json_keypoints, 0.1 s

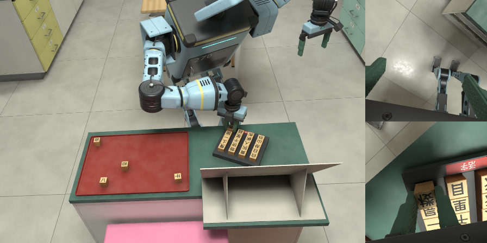R 466 -97 53, -1 -1 -100, 76 65 -1, 25. L 413 312 282, 0 0 -100, 0 -100 0, 110. Base. Camera 1286 -592 1056, -67 23 -71, 40 91 -8
{"right": {"points": [467.0, -95.0, 172.7, 448.9, -111.3, 53.0, 483.0, -81.8, 52.4]}, "left": {"points": [413.2, 311.8, 401.5, 413.4, 246.8, 281.5, 413.2, 376.8, 281.5]}, "base": [0.0, 0.0, 0.000]}

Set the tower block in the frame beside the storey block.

{"right": {"points": [466.9, -95.5, 166.7, 458.4, -103.6, 46.9, 473.5, -90.6, 46.6]}, "left": {"points": [413.2, 311.8, 401.5, 413.4, 246.8, 281.5, 413.2, 376.8, 281.6]}, "base": [0.0, -0.2, 0.000]}
